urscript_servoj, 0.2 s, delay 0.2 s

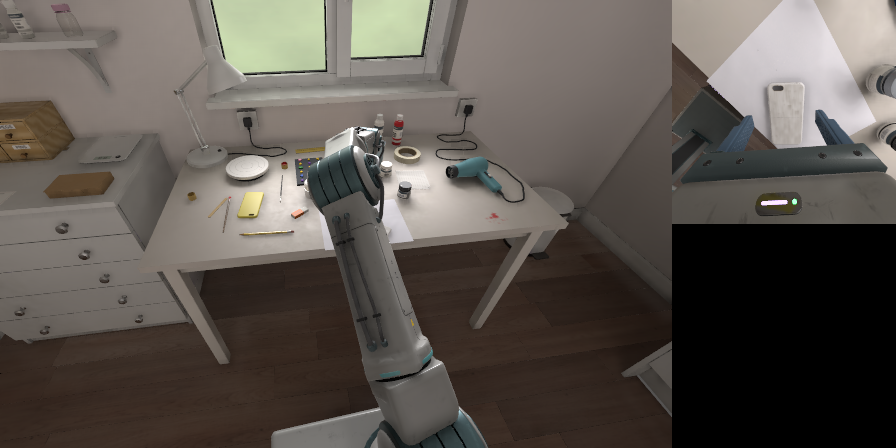R joints -12 54 -38 67 33 69 101, 696 -81 830, -1 1 -100, 80 -60 -1, 89. Torso joints 403. Base. Head -11 42. Camera 6 134 1420, 72 -14 -67, -20 -98 0
servoj([-0.2083, 0.9472, -0.6628, 1.1725, 0.5687, 1.2065, 1.7611])
rq_move(49)
set_torso([0.403])
set_base([0.000, 0.000, 0.0000])
set_head([-0.1967, 0.7396])

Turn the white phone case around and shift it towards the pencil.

servoj([-0.2008, 1.0445, -0.6342, 1.1631, 0.6111, 1.1221, 1.8121])
set_base([0.000, 0.000, -0.0001])
